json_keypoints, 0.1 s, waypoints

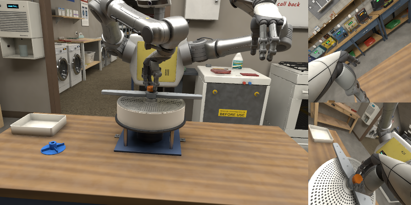R 551 6 1037, -1 2 -100, -86 -52 0, 25, tips 15 29 134, 26 71 135, 6 70 135, -11 45 63. L 671 326 1185, 0 0 -100, -100 0 0, 104, tips 9 10 133, 26 -112 135, 6 -113 135, -11 -44 71. Base. Camera 1382 57 1245, -95 -5 -31, -6 100 4
{"right": {"points": [552.2, 3.6, 1156.6, 570.5, 17.4, 1036.6, 531.8, -6.0, 1036.5], "thumb": [15.0, 28.9, 133.8], "index": [26.1, 70.6, 134.9], "middle": [5.8, 69.9, 134.7], "ring": [-10.9, 44.9, 63.3]}, "left": {"points": [671.7, 325.9, 1304.9, 609.5, 325.9, 1185.1, 733.2, 325.9, 1184.8], "thumb": [8.7, 10.1, 133.0], "index": [25.8, -112.4, 134.9], "middle": [6.5, -112.6, 135.3], "ring": [-10.6, -43.5, 71.3]}, "base": [0.0, 0.0, 0.000]}

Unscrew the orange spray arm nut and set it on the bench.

{"right": {"points": [551.8, 5.1, 1157.2, 556.0, 20.8, 1037.3, 545.8, -8.7, 1037.2], "thumb": [16.0, 48.8, 128.7], "index": [24.6, 61.3, 132.3], "middle": [5.8, 60.8, 131.3], "ring": [-10.9, 46.1, 60.4]}, "left": {"points": [671.6, 325.8, 1305.1, 609.6, 326.0, 1185.2, 733.3, 325.9, 1185.1], "thumb": [8.8, 10.0, 133.1], "index": [25.9, -112.4, 134.8], "ring": [-10.9, -43.9, 71.6]}, "base": [0.1, -0.2, -0.001]}
